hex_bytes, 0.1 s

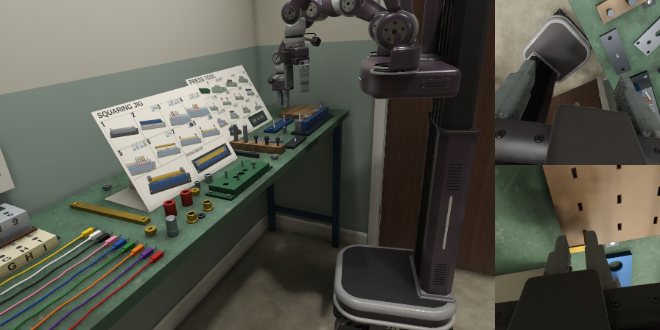R 149 380 1708, 2 100 -1, 86 -3 -51, 21. L 146 201 1168, 1 100 0, -34 0 94, 94. Base. Camera 1263, -3 37 93, 100 8 0

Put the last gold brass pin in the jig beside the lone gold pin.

80280D6CA800800800E57800800800800800800000800800800
